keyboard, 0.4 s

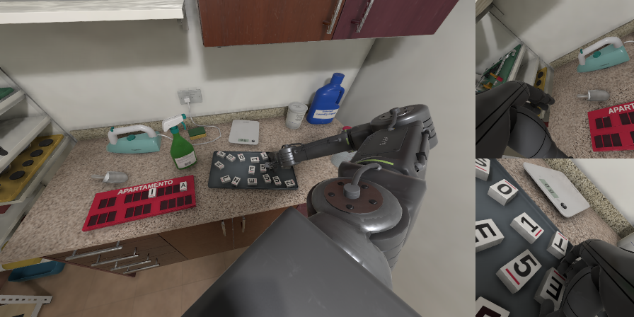R 165 605 489, 0 100 0, -14 0 99, 22, tips 13 15 91, 14 63 91, 5 37 58, -8 34 52, -17 33 47. L -449 229 183, 0 100 0, 66 0 -75, 81, tips 13 10 103, 18 -89 104, 3 -90 105, -11 -90 102, -24 -88 86. Base. Head -41 48. Camera 1525, 0 75 67, 100 0 0

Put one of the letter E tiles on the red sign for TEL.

R> r21 x15 middle 0 0 -2 ring 0 0 -2 little 0 0 -1
